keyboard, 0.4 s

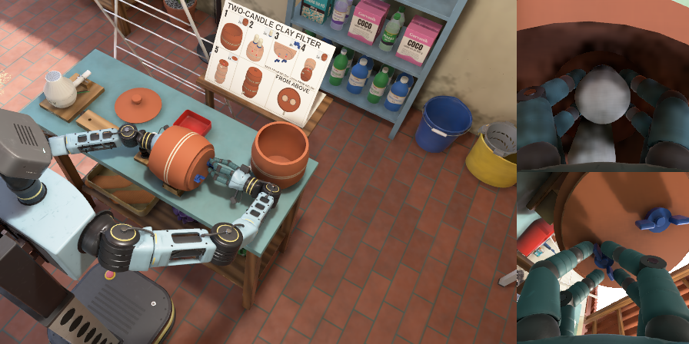R -80 1266 817, -86 0 51, -40 -62 -67, 7, tips 18 -17 132, 19 6 131, -19 20 132, -19 -6 131. L -166 1263 867, 97 5 -25, 8 -99 12, 33, tips 19 24 131, 19 -25 131, -19 -25 130, -19 25 130. Base. Camera 2194, 5 85 53, 100 -6 0

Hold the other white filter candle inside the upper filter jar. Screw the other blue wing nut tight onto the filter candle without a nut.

R> x7 thumb 0 32 -21 index 0 -37 -33 middle 0 -43 -34 ring 0 36 -32 L> x15
